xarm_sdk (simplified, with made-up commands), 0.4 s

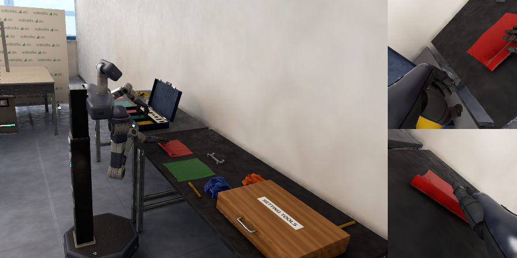R 400 40 859, 41 2 -91, 91 4 41, 30, tips 56 104 74, 27 144 97, 4 154 102, -18 145 97, -39 120 89. L 367 272 1033, 0 0 -100, -99 14 0, 25, tips 15 -27 124, 21 -66 125, 4 -67 125, -13 -67 121, -28 -69 109. Base. Camera -304 -1887 1799, 43 83 -35, 90 -43 8
right.set_servo_cartesian([400.2, 39.6, 858.7, 155.8, -0.1, 92.5])
right.set_gripper_position(263)
right.move_thumb(56.0, 103.9, 74.1)
right.move_index(26.9, 143.6, 97.1)
right.move_middle(4.4, 153.6, 102.1)
right.move_ring(-17.8, 144.9, 97.4)
right.move_little(-39.4, 120.0, 88.9)
left.set_servo_cartesian([367.0, 271.9, 1032.7, -179.9, 0.3, -97.8])
left.set_gripper_position(217)
left.move_thumb(15.1, -26.9, 124.0)
left.move_index(21.1, -66.2, 125.1)
left.move_middle(4.0, -66.8, 125.0)
left.move_ring(-12.5, -67.1, 121.3)
left.move_little(-27.8, -69.0, 109.2)
base.move(0.0, 0.0, 0.0)

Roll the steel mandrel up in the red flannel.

right.set_servo_cartesian([400.6, 39.2, 848.2, 155.2, -0.2, 92.5])
right.move_thumb(55.6, 104.8, 74.2)
right.move_index(26.9, 143.7, 97.2)
right.move_middle(4.4, 153.8, 101.9)
right.move_ring(-17.9, 144.8, 97.5)
right.move_little(-39.8, 122.2, 85.6)
left.set_gripper_position(221)
left.move_thumb(14.5, -26.2, 124.0)
left.move_index(21.1, -66.1, 125.1)
left.move_middle(3.7, -67.4, 124.9)
left.move_little(-27.6, -68.9, 108.8)
base.move(0.0, -0.2, 0.0)
